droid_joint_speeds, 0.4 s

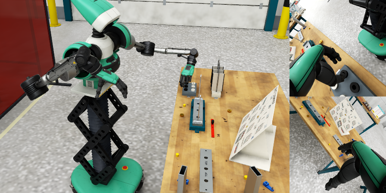R joints 119 106 -81 113 113 -92 -22, 313 -429 382, -2 -1 -100, 82 57 -2, 96, tips 15 -12 123, 21 106 124, 4 106 125, -13 107 122, -28 104 102. L joints 34 54 -23 72 95 -99 -95, 438 384 80, -1 -1 -100, 13 99 -1, 36, tips 15 -21 124, 24 -72 125, 6 -73 125, -10 -40 66, -21 -39 59. Torso joints 346. Base. Camera 883 -1440 1012, -33 81 -49, 93 38 0

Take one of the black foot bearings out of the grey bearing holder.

[0.00, 0.00, 0.00, 0.00, 0.00, 0.00, 0.00, 0.00, 0.000, 0.000, 0.000, 0.000, 0.000, 0.000, 0.000, 0.000, 0.000, 0.000, 0.000, 0.000, 0.000, 0.000, 0.000, 0.03, -0.03, -0.02, -0.09, -0.03, 0.00, -0.06, 0.62, 0.000, 0.000, 0.000, 0.000, 0.000, 0.000, 0.000, 0.000, 0.000, 0.000, 0.000, 0.000, 0.000, 0.000, 0.000, 0.000, 0.000, 0.000, 0.000]
